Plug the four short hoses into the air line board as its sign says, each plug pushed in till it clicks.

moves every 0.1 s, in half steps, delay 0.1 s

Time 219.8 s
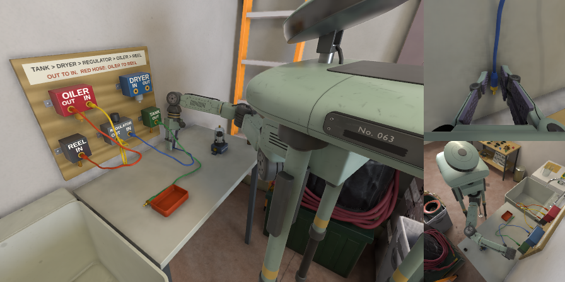C528 R445634490487596475433473431025e537588473

hold
hold
hold
hold
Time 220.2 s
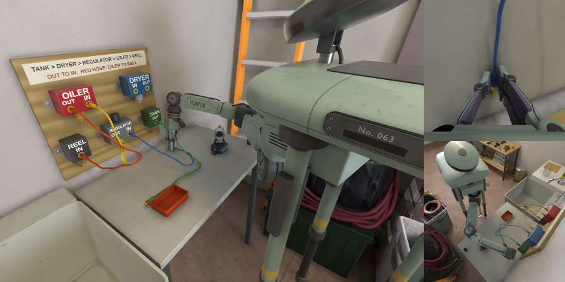C528 R445634490487596475432473431014e537588473

hold
hold
R503494503
R507484505
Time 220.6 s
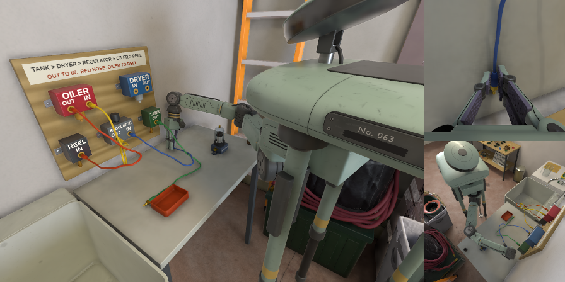C528 R445634490487596475433473431013e537588473

R521464507503498499500
R537444505506498501500
R555420499511496500500e556458502
R564406488511496500500e561446500
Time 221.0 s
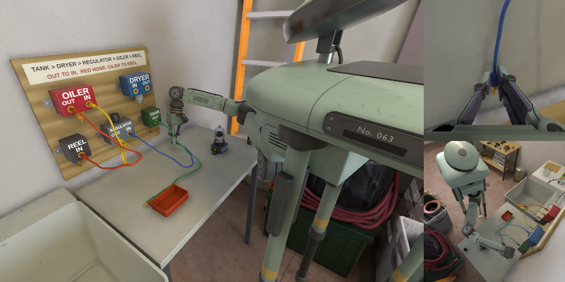C528 R450625491487597478433475430013e540585473

R559392473513494499500e561436494
R550386460513494499500e543434490
R531376452513494501500e525432487
R514376452507494503500e506434485
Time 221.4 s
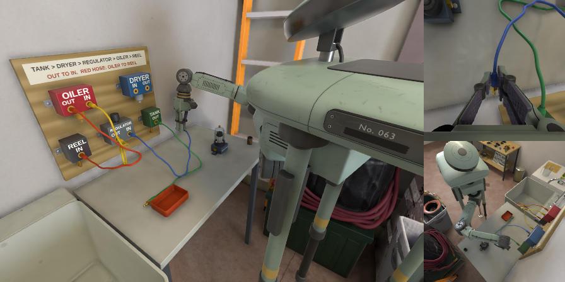C528 R462603485487598488436482425013e552572473

R495372455501494507500e489438485
R484374456495494511500e480446485
R473376456488496517500e471452486
R464378456487496521500e467460486
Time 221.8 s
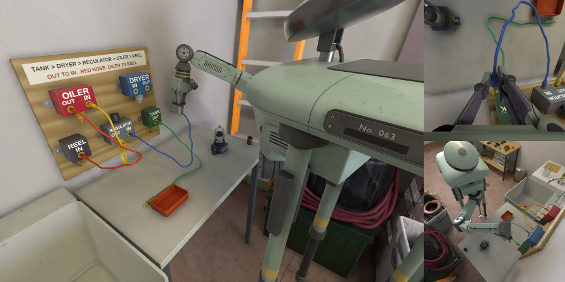C528 R461577476482597488440479423013e552560469

R450394464487496521500e456466486
R437410473488496517500
R430436490493498512500
R434460507497498507500
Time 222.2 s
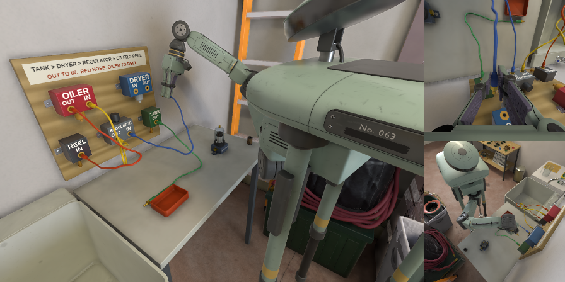C528 R450556469470593479446465424013e543552466

R452482516498500506500
R470494513
R487502510
R496502505
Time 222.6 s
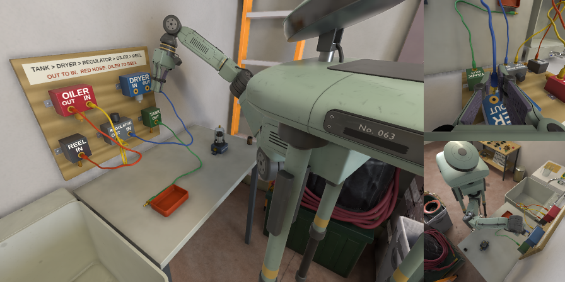C528 R441553471467592477447462424013e532549463

hold
hold
hold
hold
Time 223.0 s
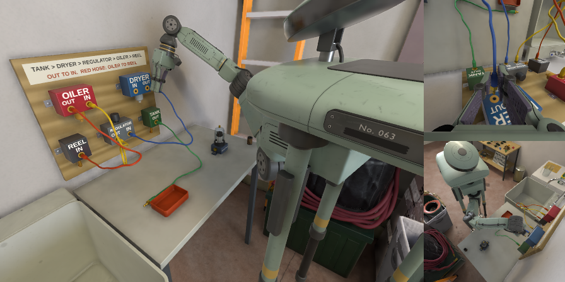C528 R441553472467592477447462424013e531550463

hold
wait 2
R497498501
R494494504
R489494506503498499500
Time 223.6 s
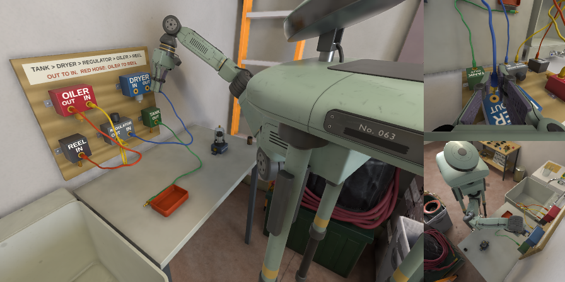C528 R441553472467592477447462424013e531549463

R485498509
R485500511
R483500514
R481500514
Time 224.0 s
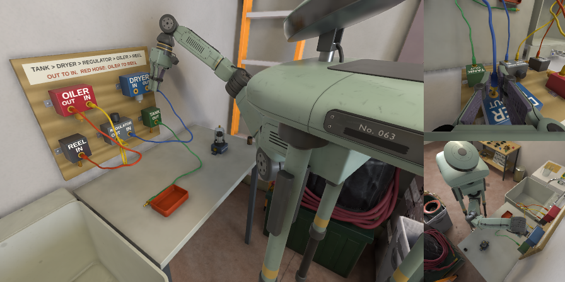C528 R438552474468592478447463423013e527548462

R479500513501502503500
R478502515502502505500
R478502515504502506500
R478502515506504507500
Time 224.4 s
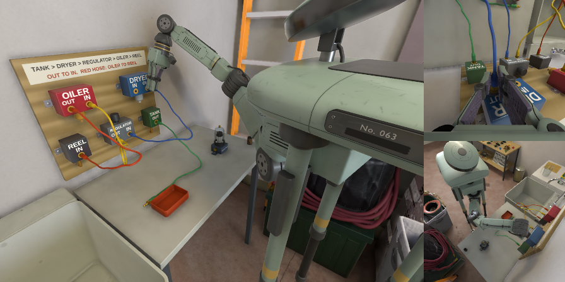C528 R436552476468592478448463423013e523548460

R482502512504504506500
hold
hold
R493500506499500502500
R500498500498500499500
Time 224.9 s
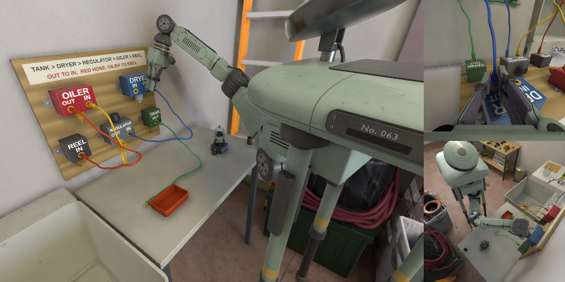C528 R435552476467592479447464423013e523548460

R501498498498500499500
R501500498500500500514
hold
hold
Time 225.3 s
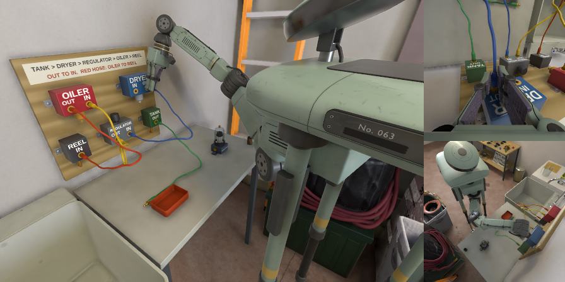C528 R435552476467592478447463423014e522548460

hold
hold
hold
R500498500
R504494502
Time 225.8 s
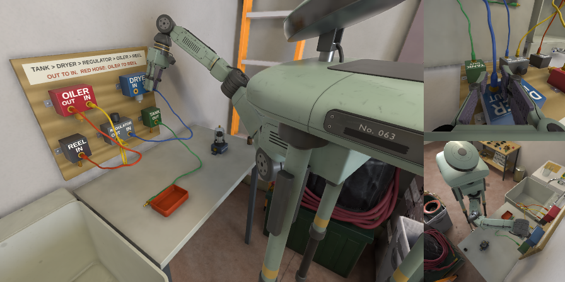C528 R435552476467592478448463423027e523548460

R510486498
R521474487497500501500
R533462473495500502500
R545460450495500502500e547490507
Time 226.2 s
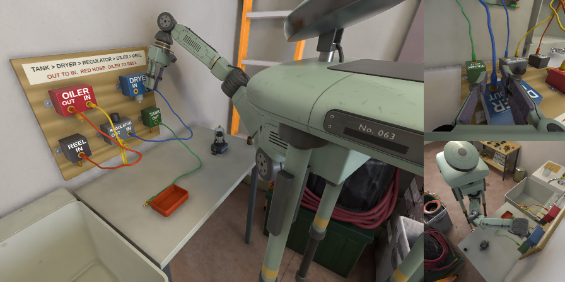C528 R437550475467592478448463423027e524547460

R556468426495496502500e564496514
R562488405497490503500e572508520
R563510394502482501500e571520522
R558540394511468500500e556530522
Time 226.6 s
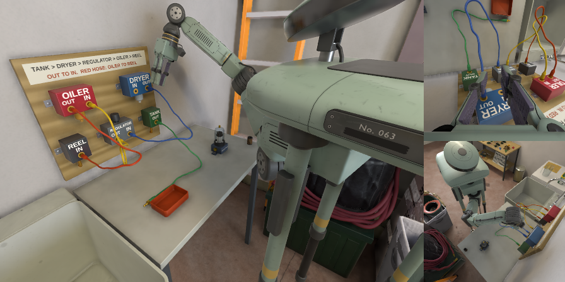C528 R448543461466590474451459423027e536547463

R553562396520456500494e542536520
R545584406525446498500e523540518
R538596412528440495500e506536516
R528606419528436490500e504514506
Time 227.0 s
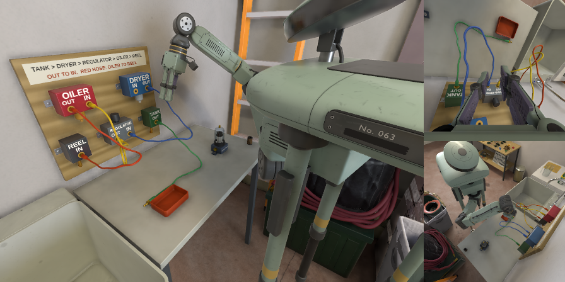C528 R459555440472594478474471408022e546553467

R522612423527436488500e490512504
R515616428523436486500e466526507
R506622429519434486500e458524506
R495620435511434489500e462520503
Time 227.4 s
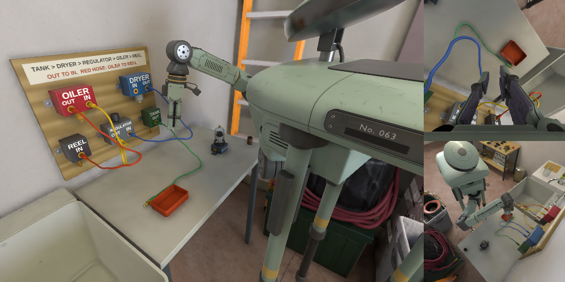C528 R464577424487598489516491402021e544558468

R487618438504436495500e454536506
R471612440496438498500e435564509
R455606442494440499500e420570503
R434592446493444501500e412564493
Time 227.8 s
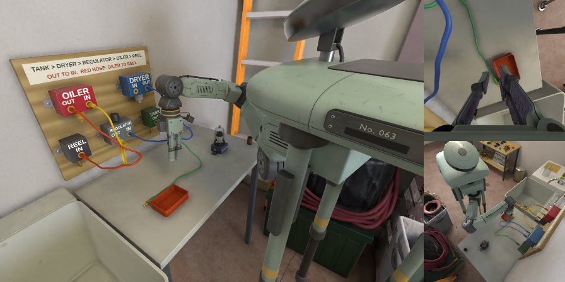C528 R461601411496599490557494418021e533565470

R423574452493454501500e411552484
R429554463495470502500e424534479
R443546471497482501500
R465534485
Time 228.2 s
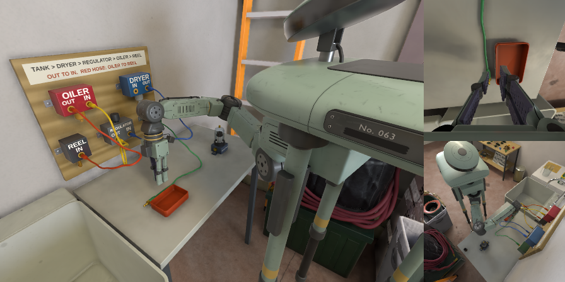C528 R448618401501599485581490442021e515576467

R485526494499498502500
R496514498
hold
hold
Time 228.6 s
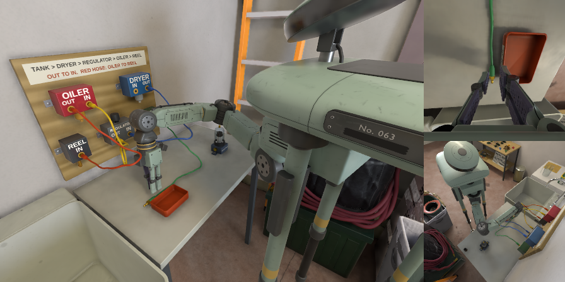C528 R443624399501599484583490445021e511579465

R499504502
R496512505
R493522506
R491528505501500503500
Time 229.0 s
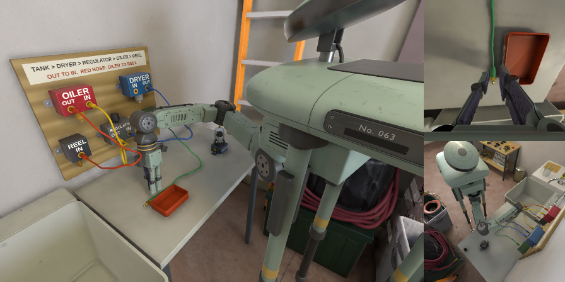C528 R443625399501599484583490445021e511580465

R496532500
R499532497
R500528496
R500522496e498506499
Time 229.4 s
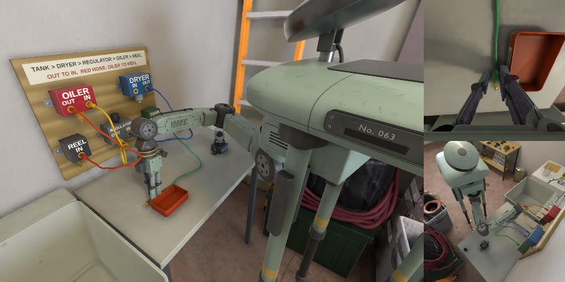C528 R442632400500599485583491445021e511583465

R499518497e500500500
R501514498e500504500
Re500504500
hold
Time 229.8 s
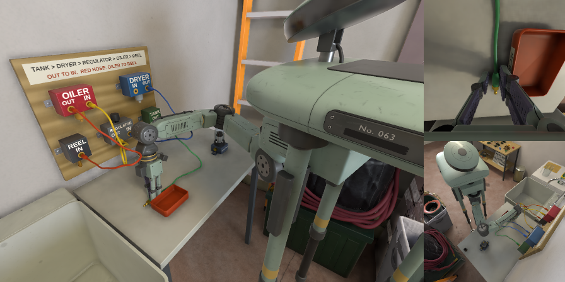C528 R442635399500599485583492445021e511584465

hold
R500502500498500499478
hold
hold
